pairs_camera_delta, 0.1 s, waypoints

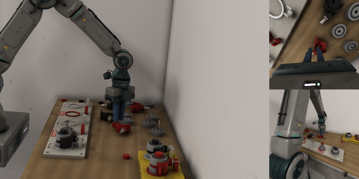R -61 106 1541, -8 97 25, 71 -12 70, 16. Camera 543, 8 -97 -24

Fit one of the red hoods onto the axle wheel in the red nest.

position x=+1 y=+21 z=+7 rotation rx=+0.0 ry=+0.0 rz=-0.1
